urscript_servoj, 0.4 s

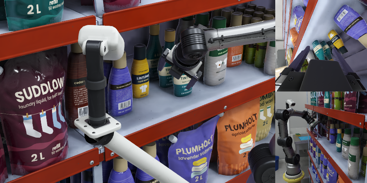R joints -51 -24 13 112 -49 77 -49, 282 73 129, 64 -37 -67, 76 46 47, 80. Camera -562 843 646, 71 -54 -44, -60 -80 0
servoj([-0.8986, -0.4237, 0.2316, 1.9498, -0.8536, 1.3394, -0.8480])
rq_move(0)

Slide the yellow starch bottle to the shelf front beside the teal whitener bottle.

servoj([-0.6828, -0.4935, 0.2184, 1.9386, -0.6433, 1.1347, -0.6859])
rq_move(10)
